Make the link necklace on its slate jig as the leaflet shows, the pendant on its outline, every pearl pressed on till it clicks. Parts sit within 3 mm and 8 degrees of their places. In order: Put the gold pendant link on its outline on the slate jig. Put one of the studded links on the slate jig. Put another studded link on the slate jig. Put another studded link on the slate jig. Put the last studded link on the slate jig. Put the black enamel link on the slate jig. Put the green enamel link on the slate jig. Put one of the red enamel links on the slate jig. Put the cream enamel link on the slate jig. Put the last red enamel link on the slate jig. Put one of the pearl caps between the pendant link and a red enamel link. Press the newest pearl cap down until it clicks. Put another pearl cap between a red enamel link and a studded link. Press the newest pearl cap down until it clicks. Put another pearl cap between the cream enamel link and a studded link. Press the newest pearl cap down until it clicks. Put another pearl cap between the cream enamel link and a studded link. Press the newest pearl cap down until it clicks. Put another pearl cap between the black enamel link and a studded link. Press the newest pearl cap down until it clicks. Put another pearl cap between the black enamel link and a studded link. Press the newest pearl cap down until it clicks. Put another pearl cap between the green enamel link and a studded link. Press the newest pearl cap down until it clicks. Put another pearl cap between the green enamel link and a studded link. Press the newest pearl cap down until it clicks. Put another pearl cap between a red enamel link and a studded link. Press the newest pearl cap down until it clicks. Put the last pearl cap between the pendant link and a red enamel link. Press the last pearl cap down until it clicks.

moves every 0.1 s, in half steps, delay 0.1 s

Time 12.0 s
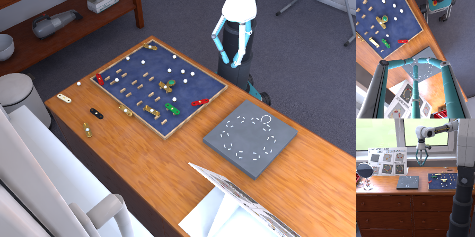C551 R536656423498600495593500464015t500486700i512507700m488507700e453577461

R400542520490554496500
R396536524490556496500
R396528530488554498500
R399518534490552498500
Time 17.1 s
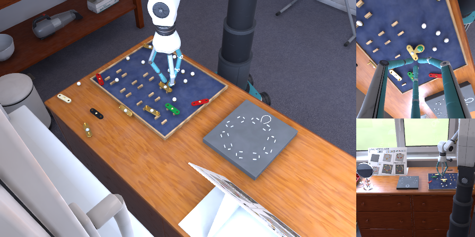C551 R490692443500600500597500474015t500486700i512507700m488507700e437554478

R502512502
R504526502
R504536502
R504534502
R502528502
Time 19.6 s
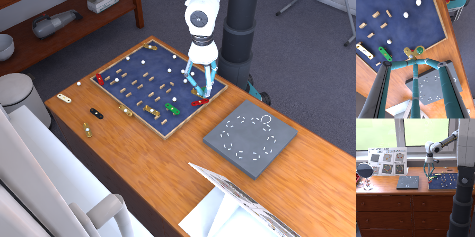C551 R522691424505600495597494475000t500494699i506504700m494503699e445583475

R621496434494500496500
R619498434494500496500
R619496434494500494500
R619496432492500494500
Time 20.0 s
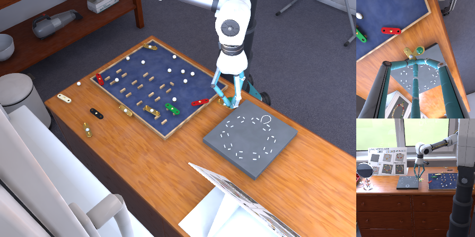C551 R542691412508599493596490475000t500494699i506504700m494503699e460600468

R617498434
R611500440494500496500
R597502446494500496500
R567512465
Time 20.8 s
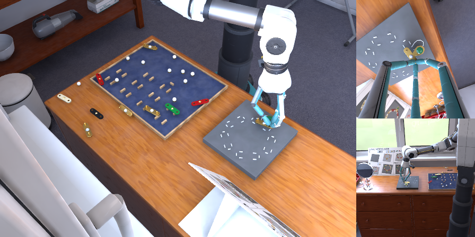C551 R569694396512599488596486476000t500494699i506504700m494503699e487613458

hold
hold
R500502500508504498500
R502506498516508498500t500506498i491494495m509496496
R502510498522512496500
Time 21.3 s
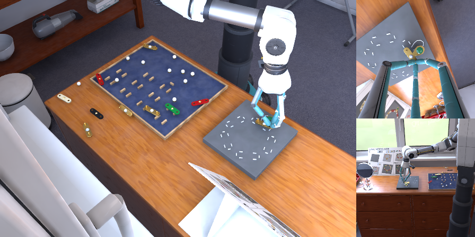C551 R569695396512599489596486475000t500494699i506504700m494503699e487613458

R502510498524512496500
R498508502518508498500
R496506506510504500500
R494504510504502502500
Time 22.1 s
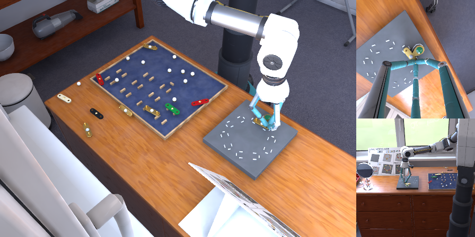C551 R567698398512599503594489466000t500494699i506503699m495504699e491613456

R502502502510500510500
R504502500510500512500
R504502498508500510500t500504499i493496497m506496498
R504500500506500506500t500501499i497499499m502499499
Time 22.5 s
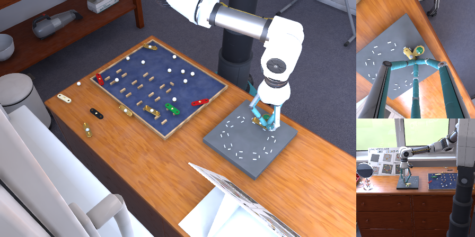C551 R567698398508599508594495466000t500494699i506503699m495504699e494613454

R502498502t500499500i501500500m499500500
Rt500499500i501500500m499501500
Rt500498500i502501500m499501500
Rt500497500i502501500m498501500
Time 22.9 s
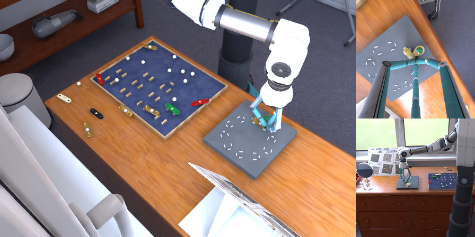C551 R567699398505599511594499466004t500493699i508504700m493505699e497613453

Rt500496500i503502500m497502500
Ri502501500
Rt500498500m498501500
Rm499500500
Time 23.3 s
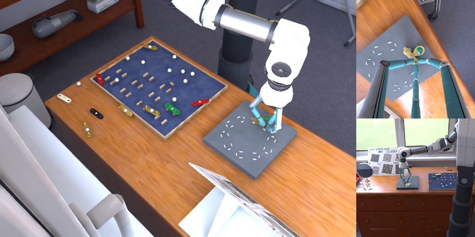C551 R567699398505599511594499466010t500489699i510506700m491506699e497613453

hold
hold
hold
Ri501500500
R500500502
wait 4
R498476500500498500500t500499500i501501500m499500500
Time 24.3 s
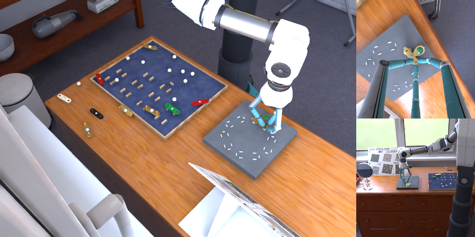C551 R567699398505599511594499466013t500488699i511506700m489507700e497613453

R488458500500496500500
R456452503498492500500
R420462509498486502500
R390478516500482502500
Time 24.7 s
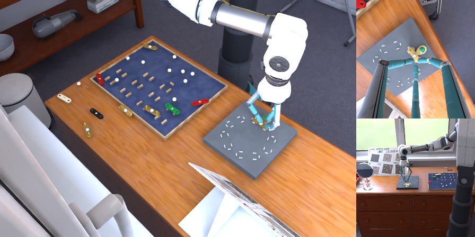C551 R563694398505599510595498469015t500487699i512507700m488507700e494611453

R376488516500478500500
R372494518500478500500
R370496522500476500500
R372496524500476502500
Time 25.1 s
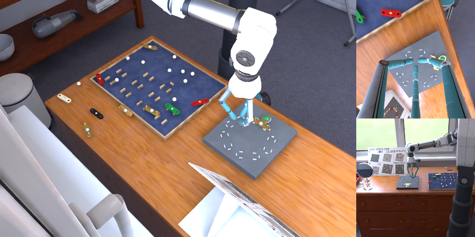C551 R542692400503599510598499481015t500487699i512507700m488507700e478605457

R372496528500476502500
R375498534500476502500
R375498540500476500500
R377496548500474500500
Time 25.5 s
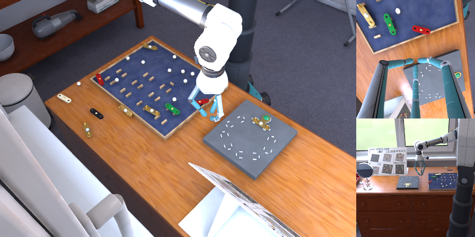C551 R522692404501599510600499493015t500487699i512507700m488507700e462596463

R381496556500474500500
R387496566500474502500
R393496576500474502500
R401496588500474502500
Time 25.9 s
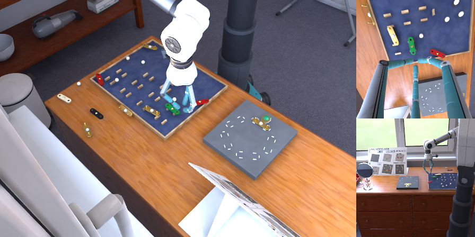C551 R499692414499599510599500510015t500487699i512507700m488507700e448583471

R412496597500474500500
R426498609500476500500
R436498617500476500500
R450498623500474500500
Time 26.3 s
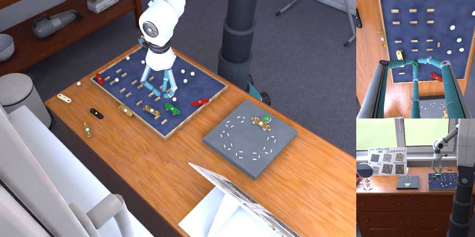C551 R484692431497600509597500525015t500487699i512507700m488507700e439563477

R460496629500474500500
R470496631500474500500
R478496634500476500500
R486498636500476500500e496452512
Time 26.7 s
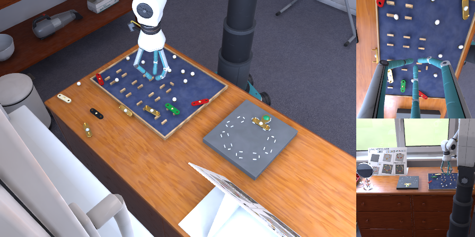C551 R477692449495600508592501538015t500487699i512507700m488507700e437546478

R492498638500476500500e498468510
R498498636500476500500e496480510
R500498638500476500500
R502498636500478500500
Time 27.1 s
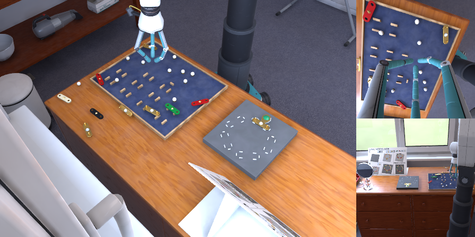C551 R475692474493600507585502552015t500487699i512507700m488507700e437540480

R506500634500478498500
R506508622500480498500
R508518602500482498500
R505528570500488500500
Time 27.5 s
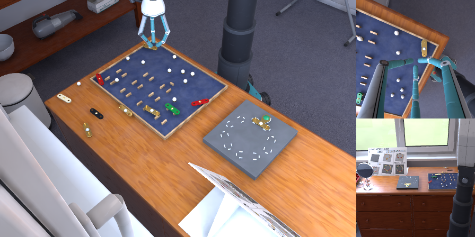C551 R475693496493600506578502563015t500487699i512507700m488507700e436542481

R505532540500492500500
R502524516
hold
R502502502
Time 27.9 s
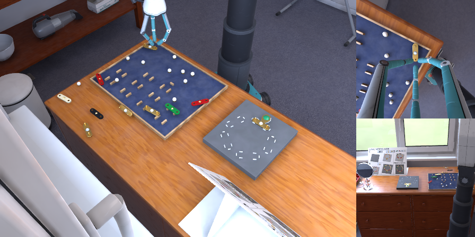C551 R476697503493600505575502566015t500487699i512507700m488507700e435549482

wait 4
R502498500
hold
hold
R504506500502500500500
R504514500
R502520500
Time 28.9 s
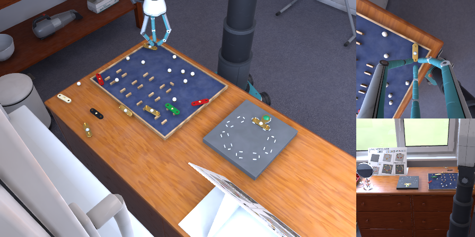C551 R476698503493600505575502566015t500487699i512507700m488507700e435550482

R500520500500502500500
R502516502
R502512502
hold
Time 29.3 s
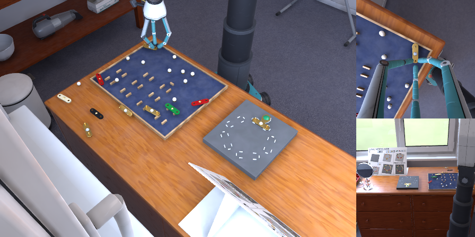C551 R476702503493600506575501566015t500487699i512507700m488507700e435553483

hold
hold
Rt500502500i497499500m502498500
Rt500504500i495497500m504497500
Rt500504500m504498500
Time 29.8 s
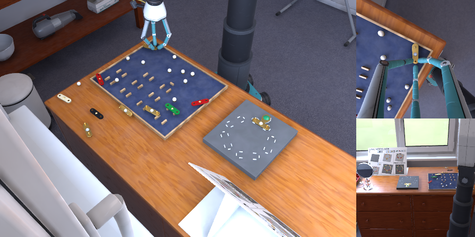C551 R475703503493600506575501566015t500487699i512507700m488507700e435554483

Rt500504500i495497500m505498500
Rt500504500i495497500m505498500
Rt500501500i499500500m504497500
Rt500502499i496497498m503498498
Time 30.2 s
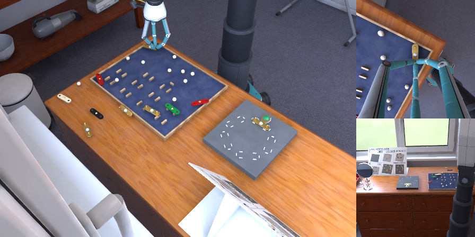C551 R476703503493600506575501566003t500491699i507504700m494504700e435554483

Rt500507497i490494495m508495496
R502494500t500505498i493495497m505497497
R502478500
R502458492
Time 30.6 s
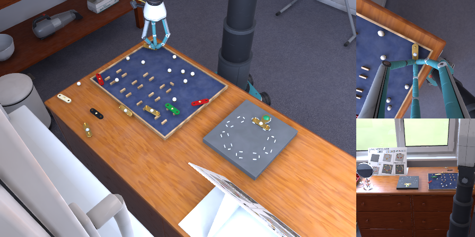C551 R476703503493600506575501566001t500492699i506504699m495503699e435554483

R497442464498498498500
R497436430
R492448396498496496500
R492464378498496494500
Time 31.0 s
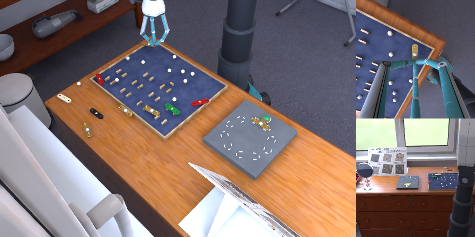C551 R475696500494600506575501566001t500492699i506504700m495503699e435544482

R492480366498496494500
R494488364498496494500
R498494362498496496500
R502496360496496496500
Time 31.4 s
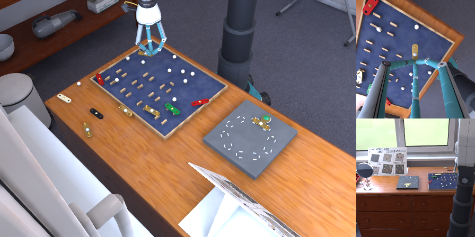C551 R474690479497600505574499568001t500492699i506504700m495503699e438535479

R506496362496496496500i495495497m504498498e506520486
R512498364496496496500
R518496364496496494500
R526498366
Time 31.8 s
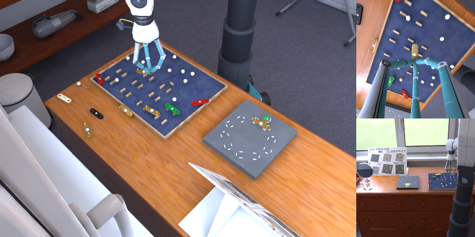C551 R474690451500600503571498570001t500492699i506503699m495503699e439537476

R536496369498496494500
R546496375498496494500
R558496379496496494500
R568496383496496496500
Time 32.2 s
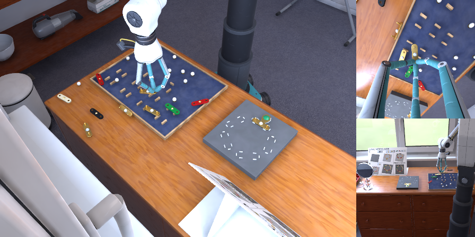C551 R479690428503600502570496572001t500492699i506503699m495503699e438550477

R578496389496496496500i495495498m503497499
R588496395498496496500
R596496402498496496500
R605498410496496496500
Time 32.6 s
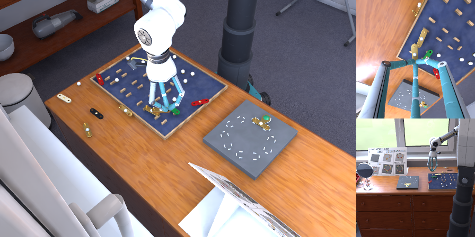C551 R492690408507600501568495573001t500492699i506503699m495503699e442577477

R611498418496496496500
R617496424496496494500
R621496430496496494500
R623496434496496494500
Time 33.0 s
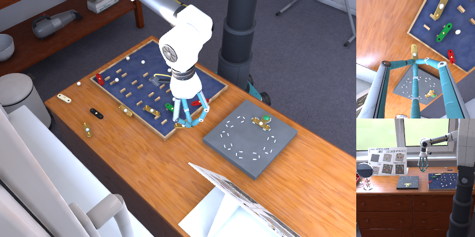C551 R510690393510600500566494575001t500492699i506503699m495503699e456595469

R625496440496496496500
R627496444496496496500
R629496448498496496500
R627496450498496496500
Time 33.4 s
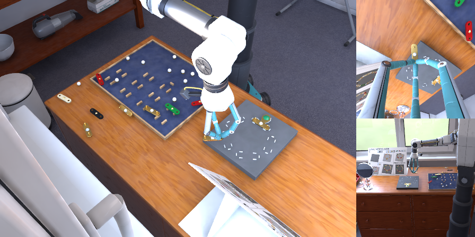C551 R529690383513599499564493576001t500492699i506503699m495503699e473605460

R617498454498498496500
R601504462496498496500
R572516475
R540524489
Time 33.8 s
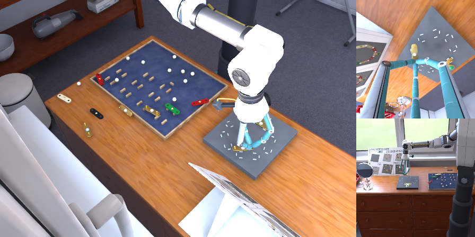C551 R552690373515599499562491578001t500492699i506503699m495503699e492608452

R516520498
hold
R500502502
hold
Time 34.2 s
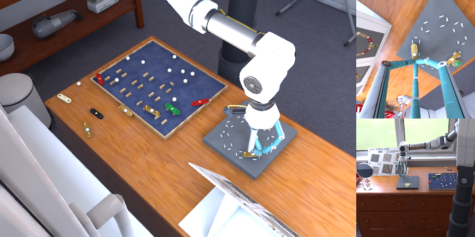C551 R557694371516599498562492578001t500492699i506503699m495503699e497610451

hold
hold
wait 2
R500496506
hold
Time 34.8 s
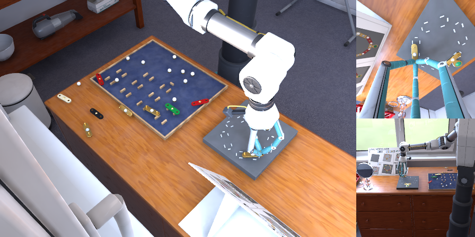C551 R557694371516599498562492578001t500492699i506503699m495503699e497610451

hold
hold
hold
R504500502502502506500
R506506502504506514500
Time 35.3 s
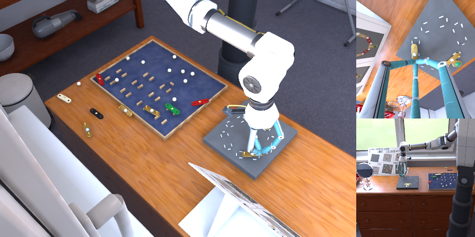C551 R557694371516599498562492578001t500492699i506503699m495503699e497610451

R510510502506508520500
R512510502506508520500
R506508504504506516500t500506498i494495497m503498499
R498506504502504510500
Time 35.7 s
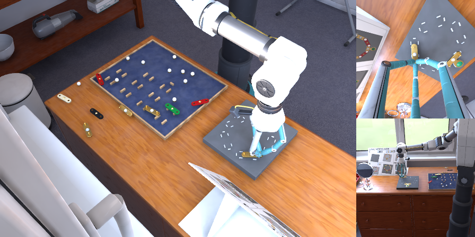C551 R557696371507600501566495575001t500492699i506503699m495503699e503609449

R488504506500502506500
R486502506500500504500
R486500506500500504500
R490500504500500506500
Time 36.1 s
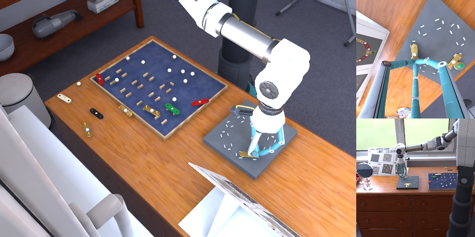C551 R555698372502600502567497574001t500492699i506503699m495503699e505609448

R496502504502500510500
R502502502502500514500
R506502502502500514500
R506500502500500512500t500504499i496496498m503498499
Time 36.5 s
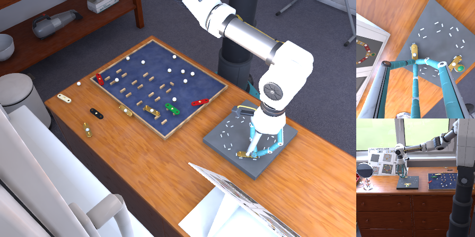C551 R554699372496600503567500574001t500492699i506503699m495503699e508609447

R504500504500500508500t500501500i499499500m501499500
Rt500499500i501500500m499500500
R500496502t500499500i501501500m499501500
Rt500498500i502501500m498501500
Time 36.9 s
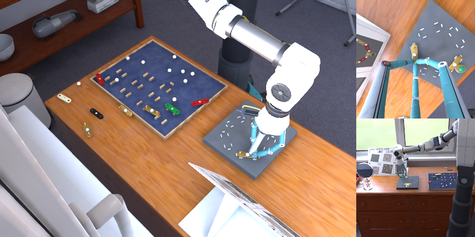C551 R555699372492600503567503574003t500491699i507504700m494503700e511609446

Rt500498500m498501500
Rt500498500i502501500m497501500
Ri503501500m497502500
Rt500499500i502501500
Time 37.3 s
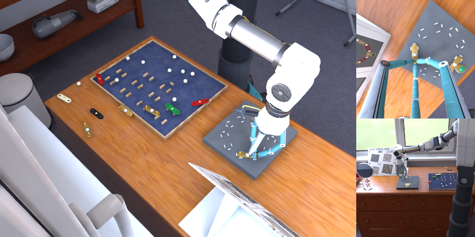C551 R555699372492600503567503574008t500489699i509505700m491505700e511609446

Rt500499500
Rt500499500
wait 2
R500478504t500499500i501501500m499501500
R494460508500502500500
R468454523500506500500t500499500
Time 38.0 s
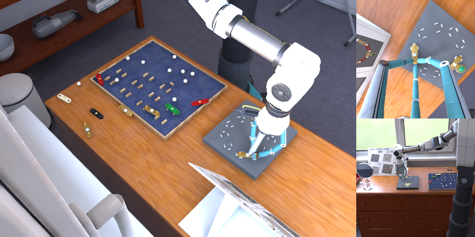C551 R555698372492600503567503574013t500487699i511506700m489506700e511609446

R437460541500510498500
R407474558500514498500
R393486566500516496500
R389494568500516496500
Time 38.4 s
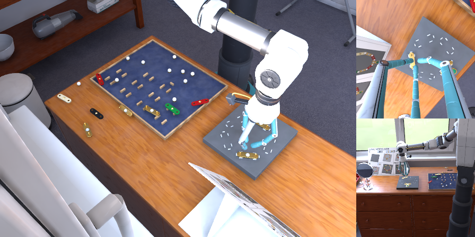C551 R548692376492600503570503572014t500486699i512507700m488507700e498609450

R387496568500518496500
R387496568498518496500
R387496570498518496500
R387496570498518496500
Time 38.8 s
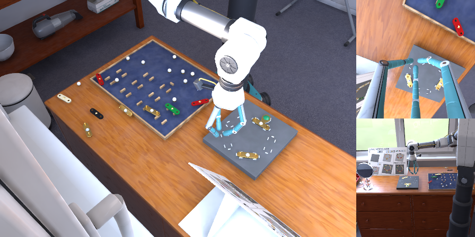C551 R527692388495600502578502563015t500486699i512507700m488507700e476607460

R389496570500518498500
R389496570500518498500
R389496570500518496500
R387496570498516496500
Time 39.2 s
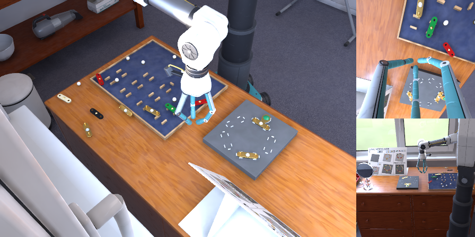C551 R510692398497600502583501555015t500486699i512507700m488507700e456598471

R389498568498516496500
R399500562498514498500
R415504553500512498500
R441514539500510498500
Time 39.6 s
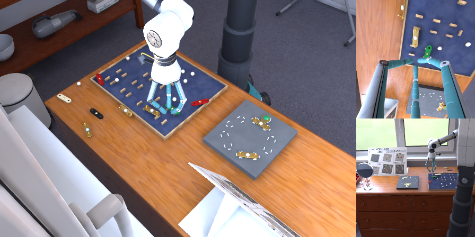C551 R488692411500600500589500546015t500486699i512507700m488507700e441579479

R464522525
R484520514
hold
hold
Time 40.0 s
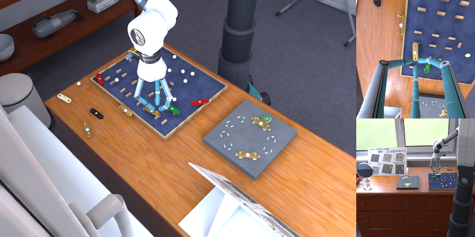C551 R480695416501600500591499542015t500486699i512507700m488507700e438571480

hold
hold
R504506502500500502500
R506516502500502502500
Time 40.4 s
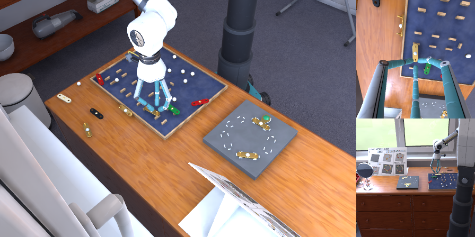C551 R480696416501600500591499542015t500486699i512507700m488507700e438571481

R506520502
R504520502
R502516502
R502512504
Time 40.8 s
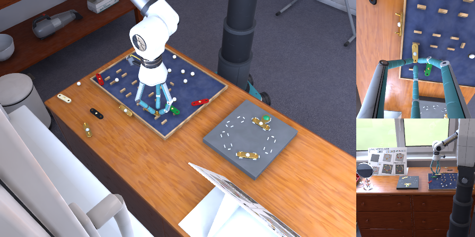C551 R481699416500600500591500541015t500486699i512507700m488507700e439576481

hold
hold
hold
Rt500503500i497498500m503498500
Rt500505500i495497500m505497500
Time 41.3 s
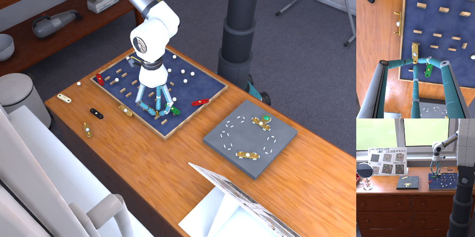C551 R481701416500600500591500541014t500486699i512507700m488507700e440578482

Rt500505500i495497500
Rt500505500i495497500m505497500
Rt500505500i495497500m505497500
Rt500501499i498499499m501499499
